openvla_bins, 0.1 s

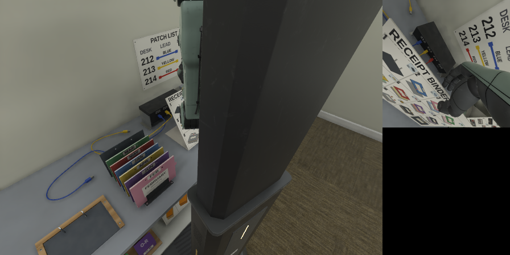R 17 -236 988, 55 57 61, -67 -14 73, 40, tips 19 27 149, 31 86 150, 9 86 150, -13 48 80. Base. Camera 1552, 0 -74 -67

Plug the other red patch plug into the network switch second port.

122 119 125 131 125 130 89 128 128 128 128 128 128 128 128 128 128 128 128 128 128 128
